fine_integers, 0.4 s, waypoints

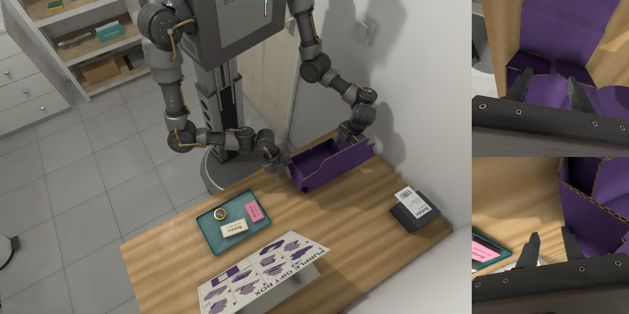R 461 -87 823, 50 10 -86, 20 95 22, 37. L 512 210 821, -2 -14 -99, 99 -14 0, 58. Base. Camera 778 -504 1851, -44 27 -86, 61 79 -6
46119,-8733,82349,3458,26046,2276,3683,51173,20975,82143,23017,19930,-1536,5790,0,0,0

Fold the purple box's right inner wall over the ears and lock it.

47684,-4508,84313,2797,26412,-485,6225,50660,21086,80866,23042,19922,-1622,5988,7,1,-1
